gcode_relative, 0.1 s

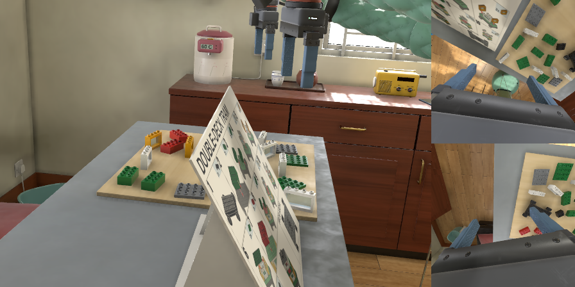R 666 -347 255, 0 0 -100, 0 100 0, 110. L 751 218 287, 0 0 -100, 0 -100 0, 110. Base. Camera 1057 1114 440, -17 -94 -30, -99 16 5

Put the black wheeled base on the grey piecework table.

T1 G91 G1 X-0.4 Y-0.8 Z0.0
T2 G91 G1 X-0.5 Y-0.8 Z0.5
M100 (base) 1.4 1.6 0.0
